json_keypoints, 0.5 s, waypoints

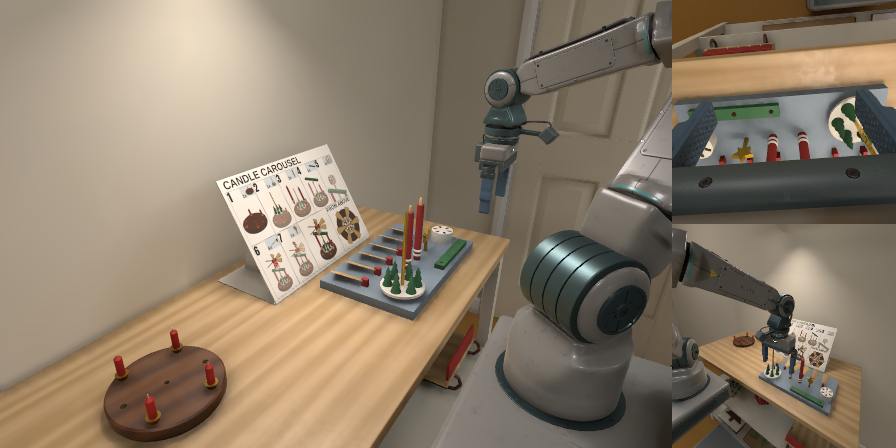R 255 -323 234, 0 0 -100, 0 100 0, 110. Base. Camera 58 556 544, 51 -76 -40, -83 -56 -1
{"arm": {"points": [254.8, -323.4, 353.6, 254.8, -388.5, 233.6, 254.9, -258.5, 233.5]}, "base": [0.0, 0.0, 0.000]}

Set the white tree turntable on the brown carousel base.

{"arm": {"points": [311.7, -274.1, 369.6, 311.7, -304.0, 249.7, 311.7, -244.3, 249.6]}, "base": [-0.1, 0.0, 0.000]}
